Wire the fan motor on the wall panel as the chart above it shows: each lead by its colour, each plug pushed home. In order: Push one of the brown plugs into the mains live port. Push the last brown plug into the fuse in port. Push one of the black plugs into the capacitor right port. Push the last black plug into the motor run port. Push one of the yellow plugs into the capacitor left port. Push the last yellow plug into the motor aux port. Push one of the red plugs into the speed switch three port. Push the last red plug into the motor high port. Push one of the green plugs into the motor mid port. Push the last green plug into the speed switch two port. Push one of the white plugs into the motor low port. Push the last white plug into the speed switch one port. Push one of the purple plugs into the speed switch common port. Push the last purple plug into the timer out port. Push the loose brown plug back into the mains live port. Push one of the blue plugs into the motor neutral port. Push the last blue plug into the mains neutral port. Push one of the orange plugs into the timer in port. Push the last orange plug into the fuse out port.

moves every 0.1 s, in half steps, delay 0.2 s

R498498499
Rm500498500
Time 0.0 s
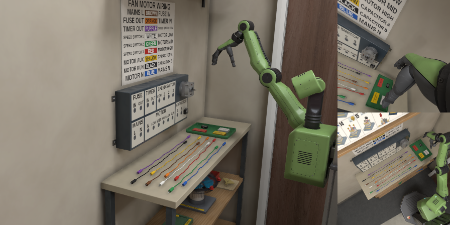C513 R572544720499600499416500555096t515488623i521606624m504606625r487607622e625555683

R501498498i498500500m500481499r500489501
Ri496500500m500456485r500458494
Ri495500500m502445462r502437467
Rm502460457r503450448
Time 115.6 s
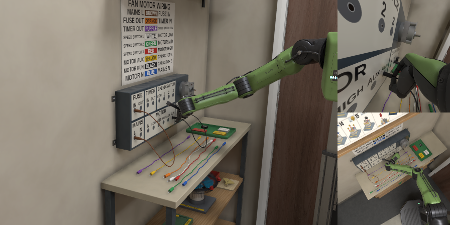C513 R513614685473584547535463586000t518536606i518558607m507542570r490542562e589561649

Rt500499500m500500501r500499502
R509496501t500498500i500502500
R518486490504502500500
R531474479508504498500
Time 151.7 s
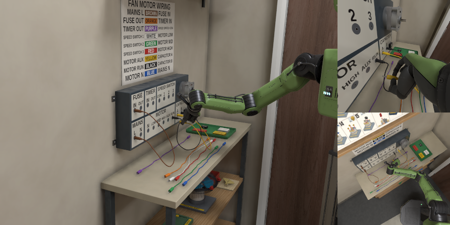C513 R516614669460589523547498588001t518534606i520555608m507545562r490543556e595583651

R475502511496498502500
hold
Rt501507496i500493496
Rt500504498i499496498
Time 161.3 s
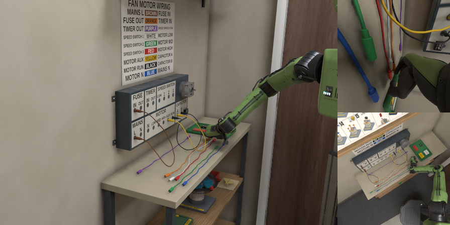C513 R567648718534558574408503539010t517529607i517565608m506543574r490540566e627566680

Rt500504500i501495500
Rt500504500i501495500
Ri501495500
Rt500502500i500497501
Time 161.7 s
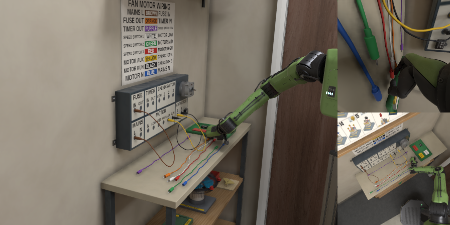C513 R567649717533560573408503540006t517531607i518562608m506543574r490540566e627568679

Rt500502500i500497502
Rt500499499i499501501
Rt501503497i500499499m500500499r500500498
Rt501507495i501497497m500500497r500500497
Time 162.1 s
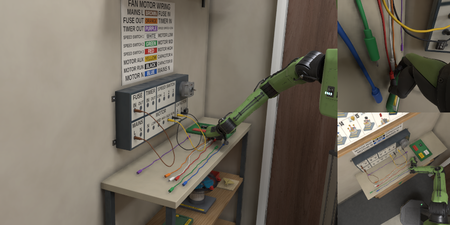C513 R567649717533560573408503539001t517533607i519554607m506543574r490540566e627567680

Rt501508496i501496498
R501514503m500500497r500500497
R508512498i501495497m500500497r500500497
R517510494m500500497
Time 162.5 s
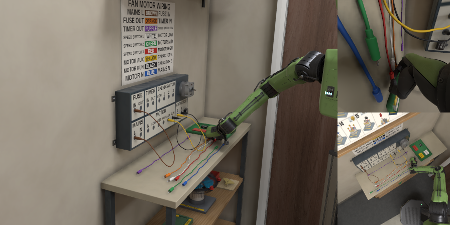C513 R567649717533560573408503539000t517534607i519554606m506544571r490541563e627567680

R521508492501502494500m500500497r500501497
R524504491t502504498i501495498r500500498
R519502492t501501500i501497499m500500501r500500501
Rt500499501i500499500
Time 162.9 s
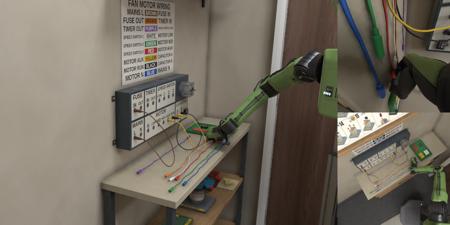C513 R569650716534559573408504539000t516535606i519557607m506544567r490541559e628566680

Rt500497500i500501499
Rt500495502i499503500
Rt500495502i499504500
Rt501496500i499507501m500500502r500499502
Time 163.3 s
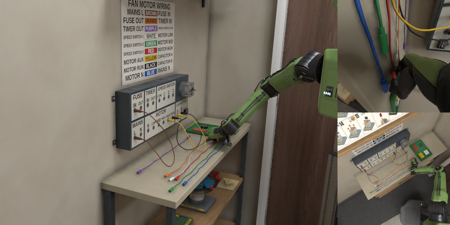C513 R571651716535559573408505540003t516533606i519557607m506544568r490541561e629566680

Rt501499499i499508502r500499504
Ri499508502m500500502r500500504
Rm500500502
R501496498i499505502m500500504r500500502
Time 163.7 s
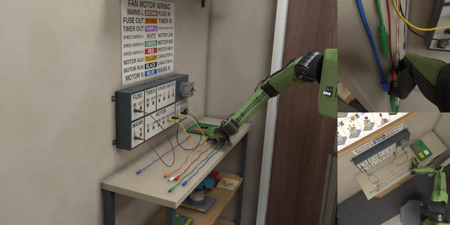C513 R571651716535559573408505540010t517528607i518562607m506543570r490540563e629566680

R499486495503498502500
R497474489506498501500
R494468483508498502500i500497499
R493468480508500502500i501496499
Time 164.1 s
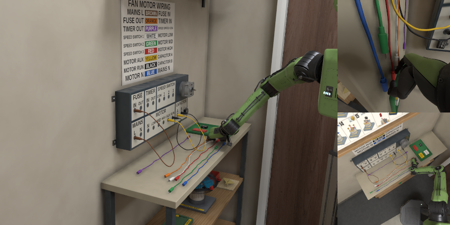C513 R571650715534559573408504539012t517529607i517568609m506543574r490540566e628565681

R498480485
hold
hold
hold
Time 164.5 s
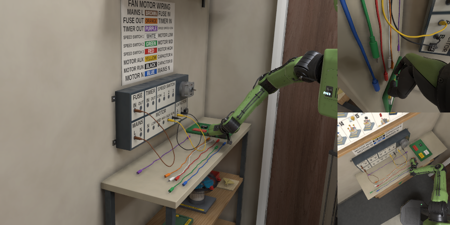C513 R570644712533556576408501539011t517529606i518565608m506543574r490540566e626562682

R505512499493504508500
R507526500487508513500t500501499i500497499m500500499r500500499
R505532499488506509500t500501500i500499500m499500500r500501500
R504530498490502501500t500502499i500497499m500500499
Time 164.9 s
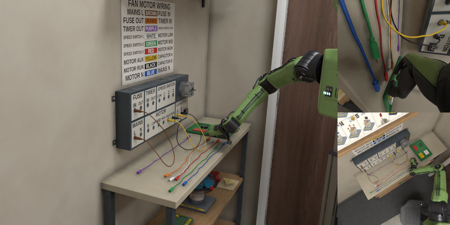C513 R570646712533559574409500541010t517529606i518565608m506543574r490540566e627563681

R501518498t500500501i500501500m500500501r500500501
Rt500503500i500496500
R502504497t501504501
R501504498498500499500t501504500
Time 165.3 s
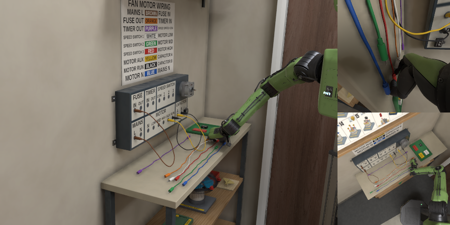C513 R570651712533564570410500543007t517531606i518563607m506543574r490541566e629566680

Ri501495500
Rt501502500
Rt501502500i501495500
Rt501497500i501495500
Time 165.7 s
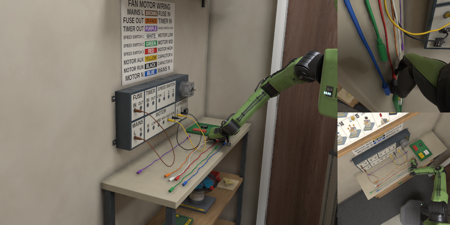C513 R570651712533564569410500543003t517534606i518561608m506543574r490540567e629566680

R504506498i501494500
Rt500497500
Ri501494499
Ri501493499
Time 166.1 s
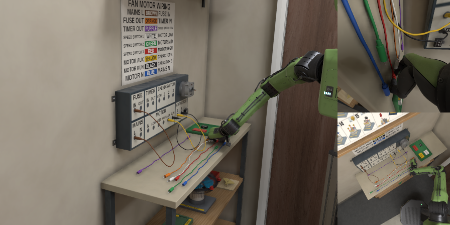C513 R570651712533564569410499543004t518533606i518560609m506543574r490540567e629566680

hold
hold
Ri501493499
hold
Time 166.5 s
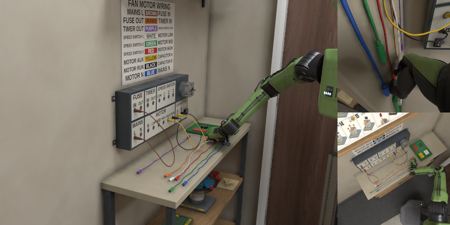C513 R570650712533564569410499543004t517532606i518558609m506543574r490540567e629566680

hold
Rt500502499i501496497m500500499r500500499
Rt501506498i502493496m500500497r500500497
Rt501509496i502490494
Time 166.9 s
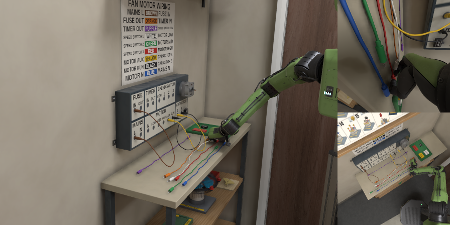C513 R570650712533564569410499543003t517532606i518557609m506543574r490540567e628566680

Rm500500497r500500497
R507502497501500498500m500500497r500500497
R505482499505498499500m500500497r500500497
R504456498513496501500m500500497r500500497
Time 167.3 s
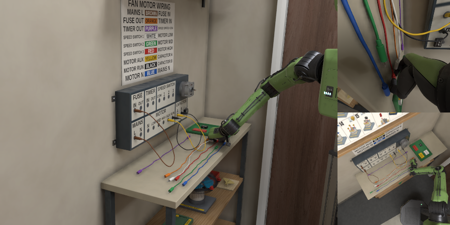C513 R570651712533564569410499543000t518535605i518557608m506543571r490540563e629566680

R501436498521498501500m500500497r500500497
R502434497523500500500m500500497
R502456497516502500500m500500497r500501497
R501482498t501506497i502492496m500500497
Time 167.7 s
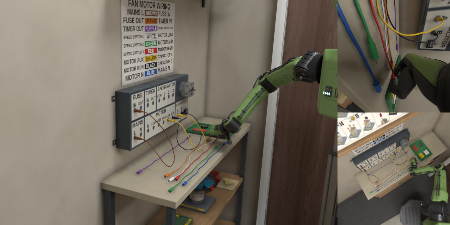C513 R570643712531558575409495542000t518534606i518556608m506543567r490540560e626560682

Rt500505497i501493496m500501498
R503498499t500503499i501496498r500501499
Rr500502500
Rr500501500
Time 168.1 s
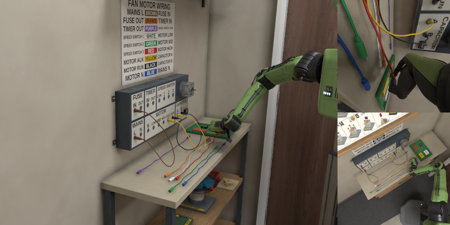C513 R570638712532553579410492542001t518534606i519556608m506544564r490541557e624557683

hold
R503492495504496493500
R504484489510492480500
R506472478516488465500
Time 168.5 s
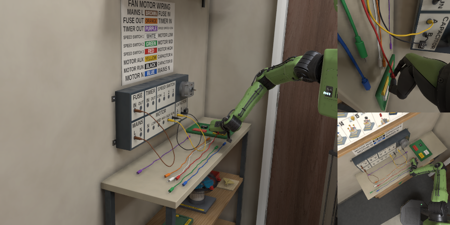C513 R570637712532553579409493542001t518534606i519556608m506544563r490543556e624557683

R505462468522484452500
R497456463523482446500
R483454462520480447500
R473456463518480448500
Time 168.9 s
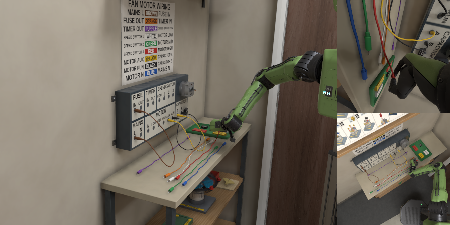C513 R571632709535536586406510534001t518534606i519556608m506544563r490543556e623557683

R465456465515482451500
R461458465513482452500t500503498i500495497m500500501r500500501
R457458467512482453500t500504498r499500500
R456458469511482455500t500505497i501494496m500501500
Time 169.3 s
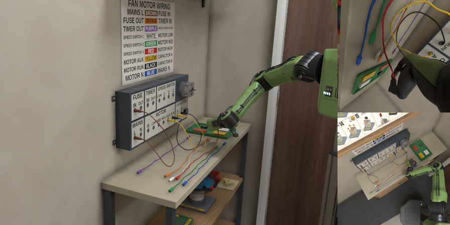C513 R565621701531511594412542524001t518534606i519556608m506544563r490543556e620559681

R455458470511482455500t500506497i501493496m500501499
R453456469509482454500t501507496i502492495
R452452467509482454500t501508496i502491495r501501499
R453450465508482456500
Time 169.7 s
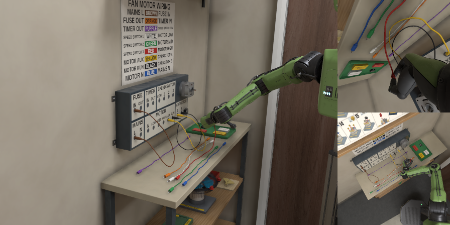C513 R554610694518494598431570517001t518534606i518556608m506545563r489543557e616566677

R454450468508480456500
R456450469508478456500t500505497i501494496m500500499
R456452469506478455500t500504498i500494497
R454452468506478455500t500503499i500496498
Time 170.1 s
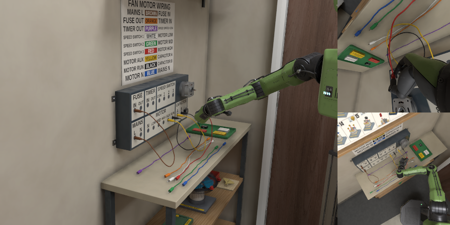C513 R543599688500486599456589512001t518534606i519556608m506545563r490544556e610570672

R454452468503476455500m500500501r500499501
R453450469503476455500t500503498
R451450473502476457500m500499502
R443460487499478467500
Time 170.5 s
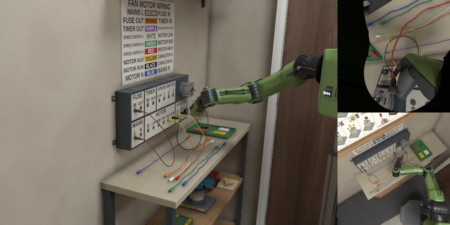C513 R534590683482487597482598510002t518534606i519556608m506545562r490543556e605573668

R436476506496484479500
R438490518496490491500i501495497
R446498519497492498500t500504498i501494497m500501499
R465502512497494501500t500505497
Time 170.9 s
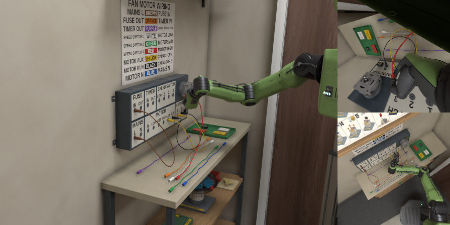C513 R521581681465495594505600507001t518534606i519556608m506544564r490543557e597574661

R483502501t500506497i501493496r500500499
Rt500505497m500500499
R499500495t500503498i501496497
Rm500499500r500500501
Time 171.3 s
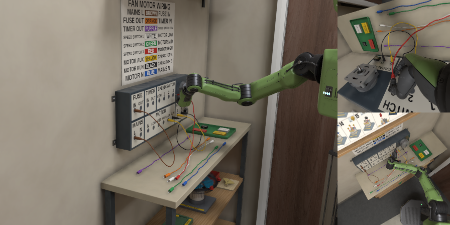C513 R513581685461498592506600505001t518534606i518556608m506545563r490543556e593573659

Rm500500501
Ri501495498
hold
hold
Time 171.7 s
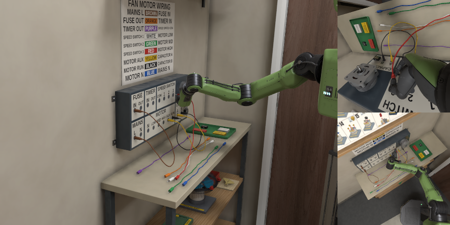C513 R513581685461498592505600505001t518534606i519556608m506545563r490543557e593573659

R496504495502496501500
R493506496504492500500
R489506498
R486502501499498502500
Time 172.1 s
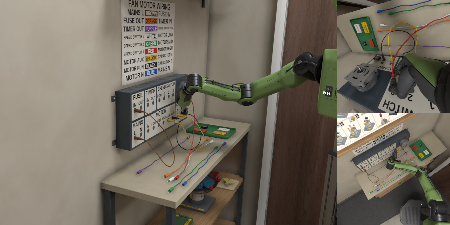C513 R513581685459497591505600506001t518534606i519556608m506545564r490543557e594573660

R486500501
R487502499497500501500
R489502498
R491500499499500502500
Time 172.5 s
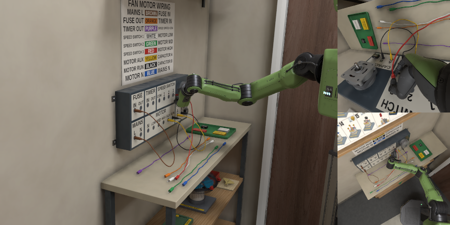C513 R511582686458496591504600506001t518534606i519556608m506545564r490543557e594573659

hold
Rt499504498i501494497
Ri501493497r500500499
Rt499506497i501492496m500500499
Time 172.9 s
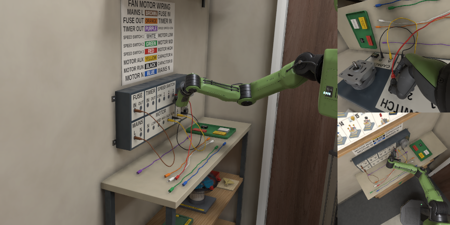C513 R510582687458497591504600505001t518534606i519556608m506545564r490543557e593573659

Rt500508496i502490494
R495500497t501515492i503484490m500500501r500500501
Rt502519489i504481486m500500501
R495502497500500500500i504480486r499500500
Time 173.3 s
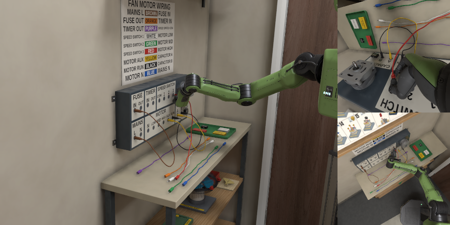C513 R510582687458497591504600505001t518534606i519556608m506545563r490543556e593573659

Rt502520488i504479485m500500499
R492500498
R488500500499500502500
R487500502
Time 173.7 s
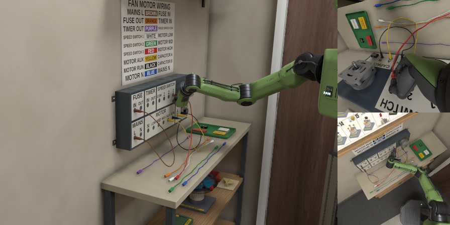C513 R510582687458498591504600504001t518535606i519556609m506545564r489543556e593573658

R487500502
R490500501500500500500
hold
R494500499
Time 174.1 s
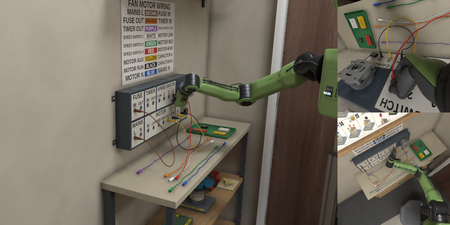C513 R509582687458498591503600503001t518535606i519556609m507545563r489543556e592573658

R497500498
hold
hold
Rt501515492i503485490
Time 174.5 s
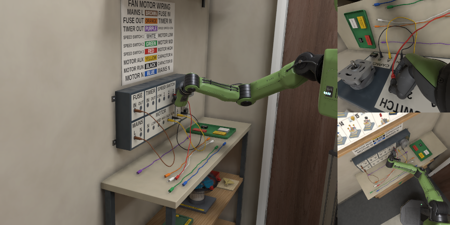C513 R509582687458498591503600503001t518534606i519556609m507545563r489543556e592573658

Rt500505498i501495498
Rt500499500i500501500
Rt500497500i499502500
Rt500495502i499504500
